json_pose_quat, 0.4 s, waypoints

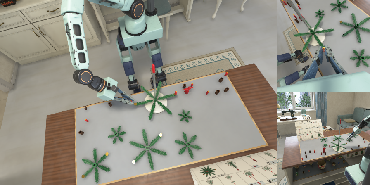R 520 -151 131, 21 53 -82, 93 -37 0, 11. Camera 842 -82 849, -44 -1 -90, 23 97 -13
{"arm": {"position": [0.520, -0.151, 0.131], "rotation": [0.168, -0.792, -0.534, -0.245], "gripper": 0.011}}

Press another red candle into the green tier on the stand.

{"arm": {"position": [0.516, -0.133, 0.127], "rotation": [0.150, -0.832, -0.469, -0.256], "gripper": 0.000}}
